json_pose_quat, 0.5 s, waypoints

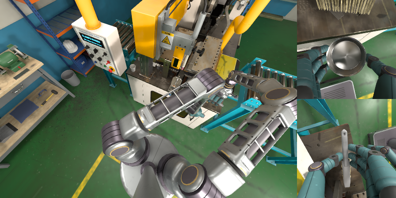R 802 -322 106, -7 -6 -100, -96 27 5, 16, tips 0 -27 232, 37 16 235, 0 17 234, -37 26 234. L 667 -198 -25, 44 -21 -87, -22 -97 11, 137, tips 0 85 231, 37 -77 234, 0 -81 234, -37 -67 234. Camera 35 26 1124, 41 22 -89, 47 -88 0
{"right": {"position": [0.802, -0.322, 0.106], "rotation": [0.048, 0.605, -0.795, 0.004], "gripper": 0.016, "thumb": [0.000, -0.027, 0.232], "index": [0.037, 0.016, 0.235], "middle": [0.000, 0.017, 0.234], "ring": [-0.037, 0.026, 0.234]}, "left": {"position": [0.667, -0.198, -0.025], "rotation": [0.083, 0.963, -0.095, 0.239], "gripper": 0.137, "thumb": [0.000, 0.085, 0.231], "index": [0.037, -0.077, 0.234], "middle": [0.000, -0.081, 0.234], "ring": [-0.037, -0.067, 0.234]}}

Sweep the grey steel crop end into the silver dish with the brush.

{"right": {"position": [0.821, -0.317, 0.105], "rotation": [0.039, 0.477, -0.878, 0.011], "gripper": 0.001, "thumb": [0.000, -0.008, 0.224], "index": [0.037, 0.006, 0.230], "middle": [0.000, 0.006, 0.230], "ring": [-0.037, 0.014, 0.230]}, "left": {"position": [0.667, -0.198, -0.024], "gripper": 0.122, "thumb": [0.000, 0.060, 0.231], "index": [0.037, -0.064, 0.234], "middle": [0.000, -0.067, 0.234], "ring": [-0.037, -0.055, 0.233]}}
